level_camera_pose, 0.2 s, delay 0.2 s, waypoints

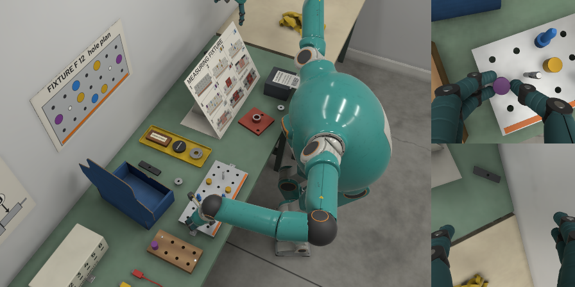R 55 1015 1530, -29 91 28, -68 -41 61, 126, tips 0 -75 146, 12 74 147, -12 74 147. L -68 1226 619, -24 92 31, 77 -2 64, 17, tips 0 17 146, 12 -16 147, -12 -17 147. Base. Camera 1272, -1 79 61, 100 1 0
R514754632471591528432459561126t500500500i500500500m500500500 L483807405476592531577498564017t500500500i500500500m500500500 B500500500

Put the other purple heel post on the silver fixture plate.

L483798405476592531577498564025t500504500i500496500m500497500
